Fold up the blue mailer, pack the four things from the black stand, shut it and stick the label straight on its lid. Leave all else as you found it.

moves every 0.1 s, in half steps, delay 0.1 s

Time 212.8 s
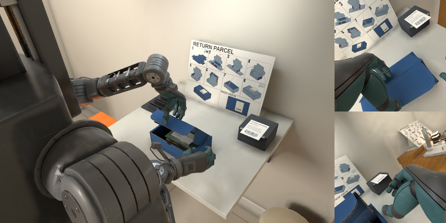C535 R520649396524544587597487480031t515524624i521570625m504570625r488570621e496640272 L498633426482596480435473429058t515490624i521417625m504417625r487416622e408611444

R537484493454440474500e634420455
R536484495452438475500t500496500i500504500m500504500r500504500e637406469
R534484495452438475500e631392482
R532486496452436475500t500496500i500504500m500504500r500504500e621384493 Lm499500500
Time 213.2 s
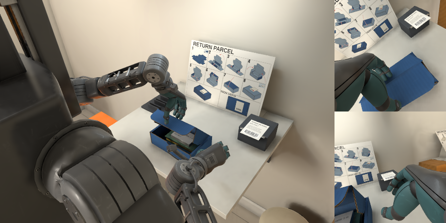C535 R527647394499568573592472527040t515519624i521574625m504574625r488575621e521624263 L498633426482596480434473429058t515490624i521417626m504417625r487416622e408610444

R532488496452436475500e603384504
R532488496452438475500t500496500i500504500m500504500r500504500
R530488498452438475500
R529490500455438476500t501495500i500504500m500504500r500504500
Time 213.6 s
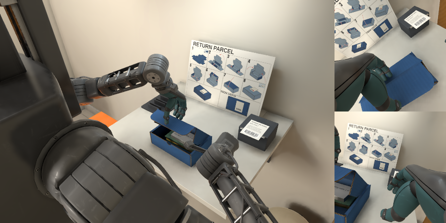C535 R533645392488589544564474572048t514516624i521578625m504578625r488579621e542602264 L498633426482596480434473429058t515490624i521417626m503417625r487416622e408610444

R526492509463436479500i500503500m500503500 Lm501500500
R524496518474434481500t500495500i500505500m500505500r500505500
R520498529482432483500t500496500m500504500
R521498535487430484500
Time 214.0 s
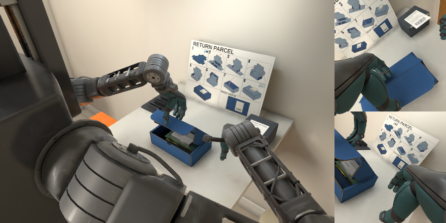C535 R539644393489598516522487597058t515511624i521583625m504583625r488584621e550591271 L498633426482596480435473429058t515490624i521417626m504417625r487416622e408610444

R522500539489426484500t500496500i500504500m500504500r500504500
R522500540491422483500i500503500m500503500r500503500
R514502548491426485500t500494500i500506500m500506500r500506500
R503504556491434487500t500497500i500503500m500503500r500503500e506510603
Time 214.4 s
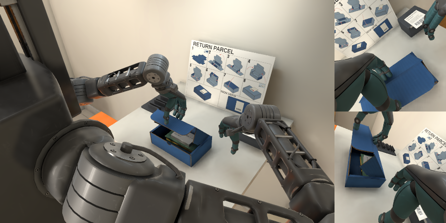C535 R544644400495600504470495595066t515506624i521587625m504587625r488588621e554592285 L498633426482596480435473429058t515490624i521417626m504417625r487416622e408610444

R484512573494450491500t500494500i500506500m500506500r500506500
R464518589497468494500t500497500i500503500m500503500r500503500
R449522602500480498500t500494500i500506500m500506500r500506500
R444524607500484498500t500497500i500503500m500503500r500503500
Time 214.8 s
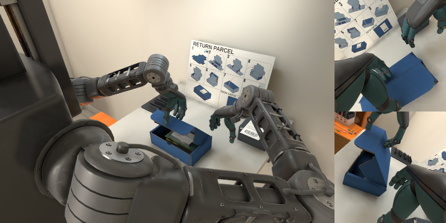C535 R540647416500600500442500581077t515501624i521593626m504593625r488593621e554595307 L498633426482596480435473429058t515490624i521417626m504416625r487416622e408610444

R444524609500486498500t500494500i500505500m500506500r500506500
R444524607500488498500t500497500m500503500r500503500
R448526596500488498500t500495500i500504500m500505500r500505500e447500604 Lm499501501
R452530577500490500500e450498587
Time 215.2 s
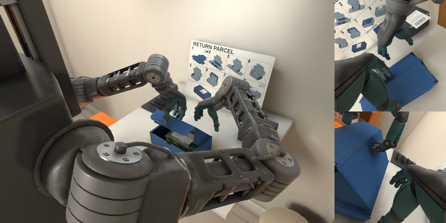C535 R529652438500600499434501575089t515495624i521599626m504599626r488599622e545598331 L498633426482596480435473429058t515490624i521417626m504416625r487416622e408610444

R464540544502494500500m500502500r500502500
R474552511 Lm500501500
R481546487
R484526483 Lm500501499
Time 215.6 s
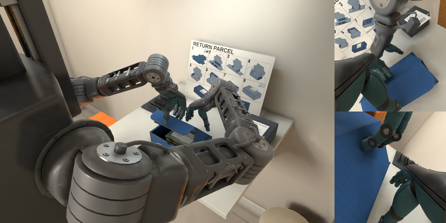C535 R522661446500600499431501572094t515492624i521601626m504601626r488602622e537600343 L498633426482596480435473429058t515490624i521417626m504416626r487416622e408611444

R489508488
hold
R500500498
hold
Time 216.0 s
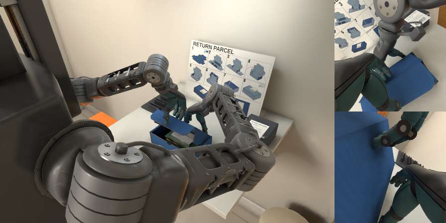C535 R520662444501600500431501572094t515492624i521601626m504601626r488602622e538602341 L498633426482596480435473429058t515490624i521417626m503416625r487416622e408611444

Lm501502500
hold
L498502500504500497500t500497500i500501500m501501500r500506500
L496502501512498489500t500493500i500504500m500502500
L492506502522498479500t500492500
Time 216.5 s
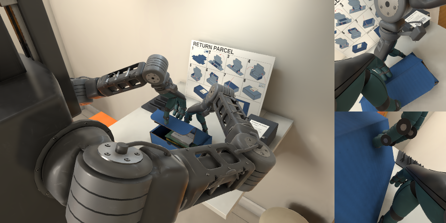C535 R520663444500600500431501572094t515492624i521601626m504601626r488602622e538602340 L498633426483597482434475429057t515488624i521417626m504417625r487419622e408611444

R498500500 L492510500531500471500t500493500i500504500m500503500r500502500
L493516497536500466500t500494500i500505500m500503500r500503500
L498520498542500463500t500494499m500504499r500503500
L500524500543500461500t500494499i500504499m500504499r500504500
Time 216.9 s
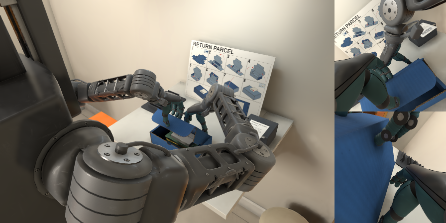C535 R520663444500600500431501572094t515492624i521601626m504601626r488602622e538602340 L497635427504600504433505426046t515482624i521422626m504420625r487423622e400613445

L503528504543500461500t500494499i500504499r500504500e458514494
L505530507536500466500m500503500e466512494
L510532510522500479500t500495499i500503500
L511530512
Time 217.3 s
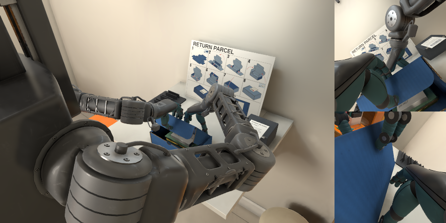C535 R520663444500600500431501572094t515492624i521601626m504601626r488602622e538602341 L499640428527591530438541433038t515478624i521426625m504424624r487427622e392615444

L508518511502500498500t501498500r500502500
hold
hold
Lt501497500i500503500m500502500
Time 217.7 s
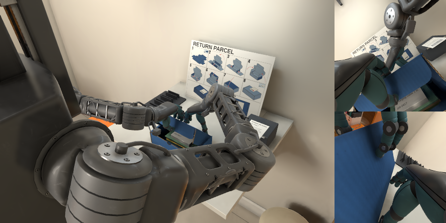C535 R520663444500600500431501572094t515492624i521601626m504601626r488602622e538602341 L500642430529590531439543434036t515477623i521427625m504425624r487428622e391616443

L500508500t500498500i500502500m500501500
L497518496502500500500t500499500i500500499m500499500r500501500
L492528491504498497500t500501500i500499500r500499500
L490534490504498497500m500499500
L490534490504498497500t500501500i500499501r500499500
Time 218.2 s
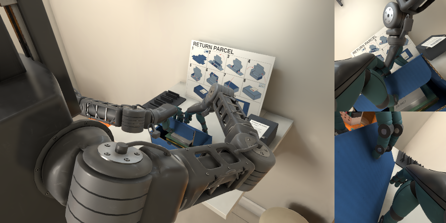C535 R520662444500600500431501572094t515492624i521601626m504601626r488602622e538602341 L499644429530590533439545434036t515477623i521426624m504425625r487428622e390617443

L488532490505500495500
L487528488500500500500
L485514487486500513500t501497500m500501500
L485504487472498526500t501495499i500502499e512492508
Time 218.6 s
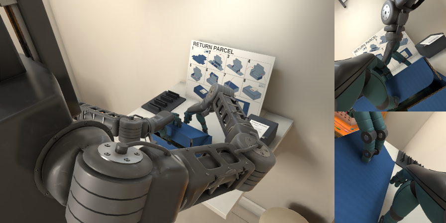C535 R520663444500600500431501572094t515492624i521601626m504601626r488602622e538602341 L497650426532588535441548435043t514482624i521423625m504423625r487426622e388620441

L487498486469500529500t501494499i500504499
R500496502 L489502488469500529500t501495499m500504499
R502482510500498500500 L492510491467500531500t500496499i500503499m500505499
R505462515t500501500 L497518494469500531500
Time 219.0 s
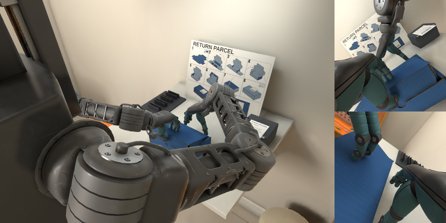C535 R520662444501600500431501572094t515492624i521601626m504601626r488602622e538602341 L494650423516597517435523428040t515478623i521424625m504422625r487427622e390618442

R508438511500504500500 L500518498476500523500i500503500m500505500
R513434495502510500500t500502501i500499500r500497500 L500522498482500514500t500498500
R520450476504520501500t500507502i500496501m500498500e538482456 L498528498488500511500t500499500m500503500
R523472463506528501500t500505500i500495500m500496500r500495500 L498528498491500508500t500502501
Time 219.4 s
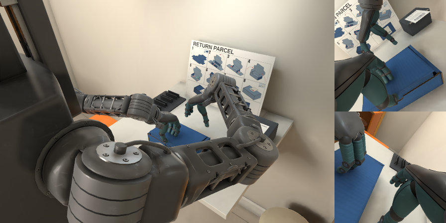C535 R522652446501600500433500574093t515493624i521600626m504601626r488601622e540598341 L493653422500600500433500426034t515476622i521426625m504427624r487427622e393619441

R526486454507536503500t500502500m500496500 Li499501500m500498500
R525492452509538502500t500499499m500495500r500495500 L498498498500500502500
R527494450509540502500t500501499i500497500m500495500r500496500 L495472497504500499500t500501500e506490509
R529492451511538502500i500496500m500495500r500495500 L498444498506500497500i500499500m500499500e509484515
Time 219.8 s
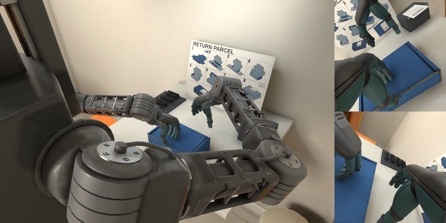C535 R527647438500600505452496588084t515498625i521595626m504597626r488596622e548597326 L493656422497600496433495426036t515477623i521427625m504426624r487427622e394619441

R530492453511538502500t500503500m500495500r500496500 L500428502505500495500t500503500i501498500m500499500r500496500e513482516
R530492453509540502500t500504500i500497500m500495500r500495500 L500438500503500495500t500504501i501497501m500498501e512486510
R529494451509540502500t500505500i500496500m500495500r500496500 L500466498t500504501
R528494454509540502500t500510500m500495500r500495500
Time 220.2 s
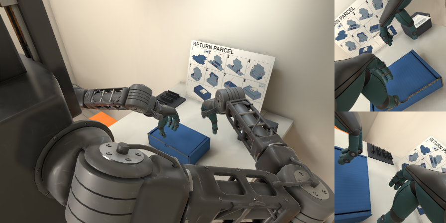C535 R533646428502599512478489597075t515501625i521591626m504590625r488590622e552598311 L493644422500600499433500426040t515480623i521425625m504425625r487424622e396616444

R530494453509540502500t500504500i500496500m500495500r500496500
R529492451509540502500t500504500i500496500m500495500r500495500 L500500502
R529492451508538500500t500503500i500496500m500495500r500495500
R528494454508538500500i500496500m500495500r500495500
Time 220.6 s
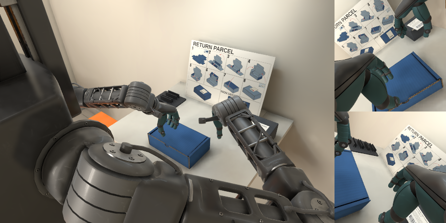C535 R539644419505598518506482598062t515508625i521586626m504584626r488584622e553599297 L492642421500600499433500426043t515482624i521424626m504424625r487423622e396615444

R528496456508538500500t500504500i500496500m500495500r500496500 L500500500
R528498458512538500500t500504500i500496500m500495500r500495500
R526500464516534497500t500504500i500495500m500496500
R526508475523530491500t500504500i500495500m500495500r500495500
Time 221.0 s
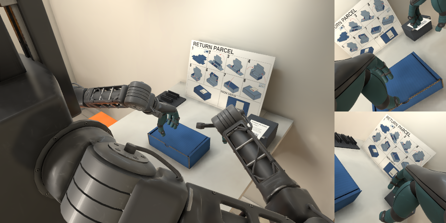C535 R545643410510597522532476592053t515512625i521581626m504578626r488579622e551601287 L492642422500600499433500426043t515482624i521424626m504424625r487423622e396615444

R530516488533526483500t500504500i500495500e473532467
R532526498542524475500t500504500i500494500m500496500r500496500e462550471
R529530504545520471500t500504500i500494500e451564481
R524532509545518469500t500505500e441574491
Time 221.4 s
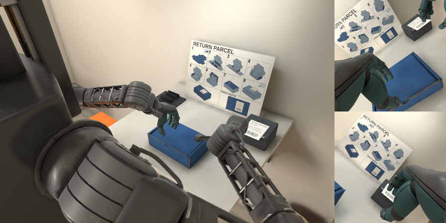C535 R552645407525588540544453576042t515517625i521575626m504573626r488574622e546607280 L493642421500600499433500426043t515482624i521424626m504424625r487423622e396615444

R523532514545516469500t500505500i500496500m500498500r500497500e435576503
R525536513543516469500t500505500m500498500e440568516
R525536513543516469500t500503499i500497499e449560528
R523536516536512475500t500502500i500499500m500499500
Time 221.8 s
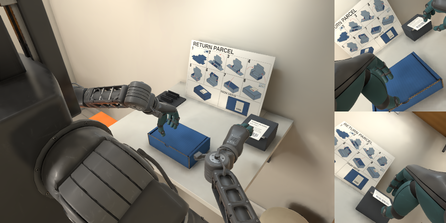C535 R558650410547565559539424552033t515522625i521569626m504570626r488570622e534621279 L492642422500600500433500426043t515482624i521424626m504424625r487423622e396615444

R520536520525508483500t500501500
R516528519512504489500i500501500
R510514510
hold
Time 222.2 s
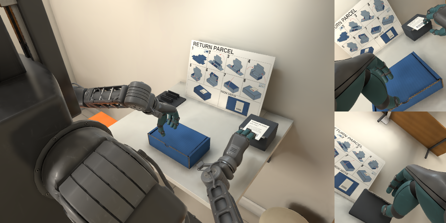C535 R562657414559546566531411534030t515524624i521568626m504569625r488570622e528628287 L492642422500600500433500426043t515482624i521424626m504424625r487423622e396615444

hold
hold
R508500511t500503500i500499500m500499500r500499500
R516500521t500508498i500497499m500497499r500498500
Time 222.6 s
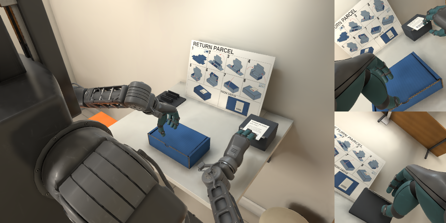C535 R563657414559546566530411534030t515524624i521569625m504569625r488570622e528629287 L492642421500600500433500426043t515482624i521424626m504424625r487423622e396615444

R521498526t500503500i500499500m500499500
R521498526t500506498i500496499m500497499r500498500
R521500524t500499500i500501500m500499500
R519500523t500506499i500497500m500498500
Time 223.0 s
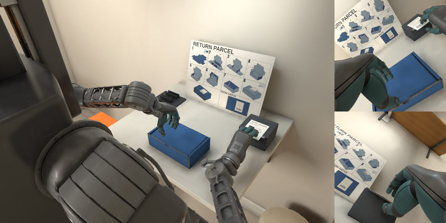C535 R567657419559546566530411534023t515529624i521567625m504567625r488568622e528629292 L492642422500600500433500426043t515482624i521424626m504424625r487423622e396615444

R511500514t500499501i500501501m500500501
Rt500505500i500497500m500499500
Rt500495501i500501500m500501500
Rt500502501i500496500m500495500r500495500
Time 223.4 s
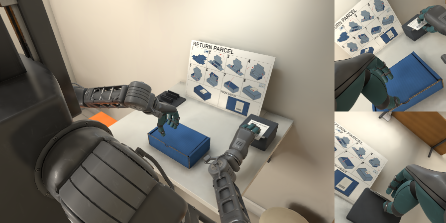C535 R569657422559546566530411534019t515532624i521566625m504566625r488567621e528629295 L492642422500600500433500426043t515482624i521424626m504424625r487423622e396615444

hold
Rm500495500r500495500
Rt500505500i500496500m500495500r500495500
Rt500505500i500496500m500495500r500495500
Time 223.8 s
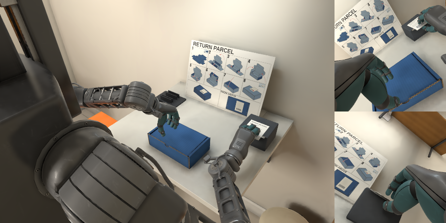C535 R569657422559546566530411534013t515533625i521562625m504561625r488562622e528629295 L492642422500600500433500426043t515482624i521424626m504424625r487423622e396615444

Rt500505500i500496500m500495500r500495500
Rt500505500i500495500m500494500r500495500
Rt499505500i500496500m500495500r500495500
Ri500495500m500499500r500495500
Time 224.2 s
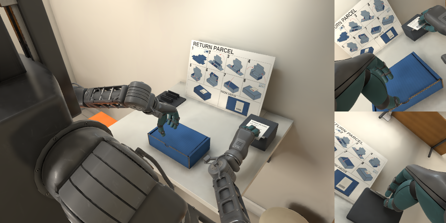C535 R569657422559546566530411534003t516539625i521557625m504556626r488556622e528629295 L492642422500600500433500426043t515482624i521424626m504424625r487423622e396615444

Rt500501499i500495500m500500499
Rt500506498i500498499m500496498r500497500
Rt501512496i499496498m500494498r500498499
R502498500t502519493i499493496m500493497r500497499
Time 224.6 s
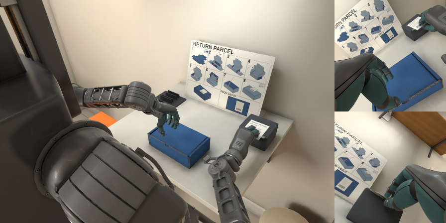C535 R569657422559546566530411534000t515539625i521554626m504555626r488552622e528629295 L492642422500600500433500426043t515482624i521424626m504424625r487423622e396615444

R502482500t502519492i499491496
R500466500t502517493m501493497r501496498
R498454498r501495498
R489452498r500498499
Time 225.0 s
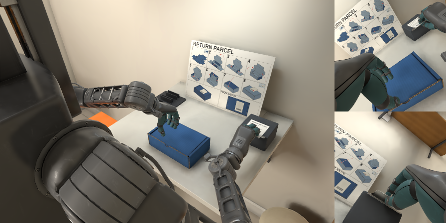C535 R569653422559546566530411534000t515543624i521554625m503553625r488551622e529628294 L492642422500600500433500426043t515482624i521424626m504424625r487423622e396615444

R473448497
R455444497502500500500e501496485
R444446497
R447454498
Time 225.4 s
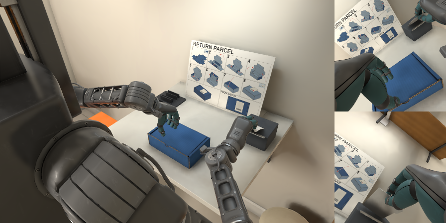C535 R564643421559546566530411534000t515543624i521554625m504553626r488549621e530627291 L492642422500600499433500426043t515482624i521424626m504424625r487423622e396615444

R467472498
R488488500
hold
hold
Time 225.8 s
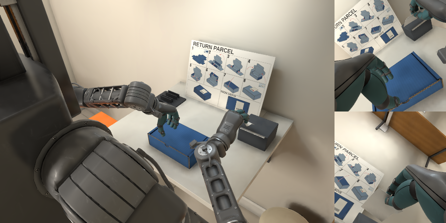C535 R557637421559545567530411534000t515543624i521554625m504553626r488549621e529628290 L492642422500600499433500426043t515482624i521424626m504424625r487423622e396615444

R466502503t501514495i500490496 L490490533
R431502503 L482484565500502500500t500498500i500502500m500501500r500502500
R395504506498502498500 L479482578500508502500t500499500
R385504506e459530518 L484486564500516502500t500496500i500504500m500504500r500504500
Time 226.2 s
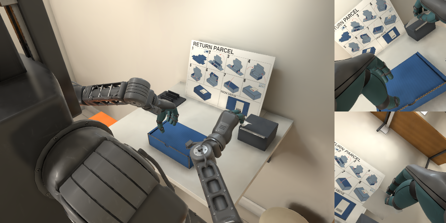C535 R551637421559545567530411534000t515543624i522554625m504553626r488549621e527630290 L491641427500600500432500426043t515482624i521424626m504424625r487423622e392613446

R379504506498502498500 L497492545498526502500t500496500m500501500
R379504507498500498500 L504498532499534504500t500496500i500505500m500505500r500505500
R377504508498500498500 L509502525497540505500t500496500m500505500r500504500
R381504507 L509502523497542505500m500502500r500506500
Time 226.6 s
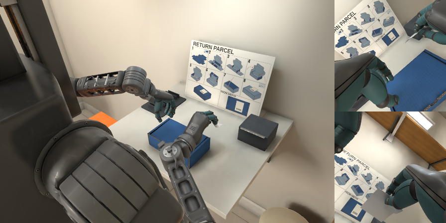C535 R526637422561546565529411535000t516543624i522554625m504553626r488549621e517636295 L489639438498600499421498439035t515478624i521429626m504427625r487428622e385608450

R393504505500502498500 L511502522497542505500t500497500i500504500m500504500
R411510503e456516523 L511502522497540505500t500496500i500506500m500505500r500506500
R445524501498500498500 L510502520497540505500t500496500i500506500
R475536497 L512502520497540505500t500496500i500506500m500505500r500506500
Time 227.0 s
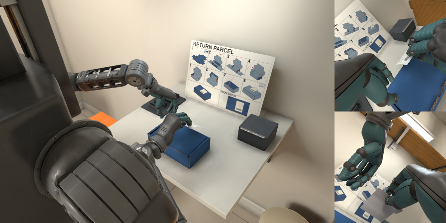C535 R504638423562545564529411535000t516543624i522554625m504553626r488549621e505641300 L491640442493600499407493465026t515474624i521434626m504433625r487434622e383604452

R490540492 L512502518496540503500t500496500i500505500m500505500
R492538491 L509502517498534502500t500496500m500505500e508484509
R492534491 L504502511498522502500t500496500
R492532491 Lt500498499i500502499
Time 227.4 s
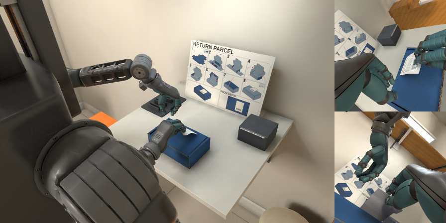C535 R500646422562546564528411536000t516543624i522554625m504553626r488549621e503642299 L493640446490600499401490491015t515469624i521440626m504439626r487440622e385601454

R492532489 L500500500t500494498i499504498m500502499
R492528489 Lt500499500i500499500m499500500
R495518493 Lm500499500
R498506498 Lm500499500
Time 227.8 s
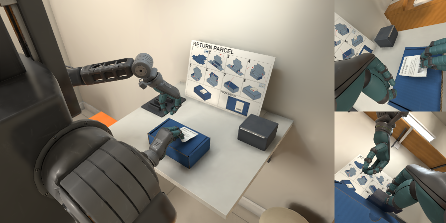C535 R499652420562546564528411536000t516543624i522554625m504553626r488549621e502642298 L493640447490599499401490495007t515464623i521443624m504441625r487440622e385601454

hold
hold
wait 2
L500502500
hold
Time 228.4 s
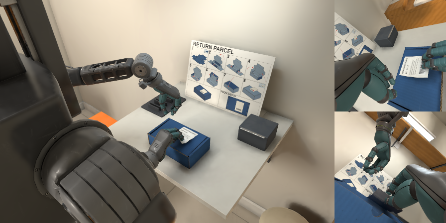C535 R498653420562546564528411536000t516543624i522554625m504553626r488549621e501642298 L493640447490599499401490495011t515466624i521440625m504440625r487440622e385601454

hold
hold
L518510480
L535520459
L548526442
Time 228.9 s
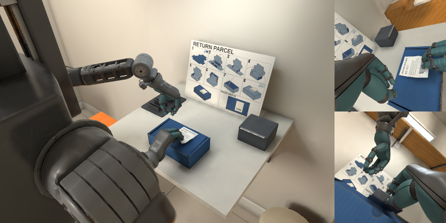C535 R498653420562546564528411536000t516543624i522554625m504553626r488549621e501642298 L494641446490599499401490495011t515466624i521440625m504440625r487440622e386601454

L550528441
L545530448
L537534458502500500500
L523538473
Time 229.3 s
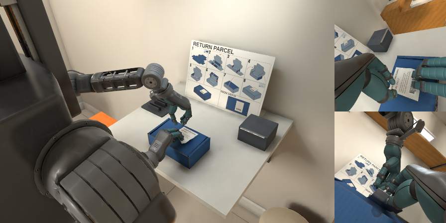C535 R498653420562546564528411536000t516543624i522554625m504553626r488549621e501642298 L504646434489599499401489495011t515466624i521440625m504440625r487440622e396606450

L511540486
L505534495
L502526498
L500524500
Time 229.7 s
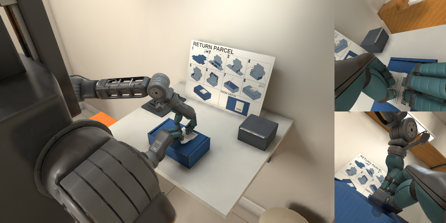C535 R498653420562546564528411536000t515543624i522554625m504553626r488549621e501642298 L507654431490599500401490495011t515466624i521440625m504440625r487440622e400609447

Rt501514495i498490496m500492496 L498526498
Lt500499500
L494524499
Lt500497500m500500501
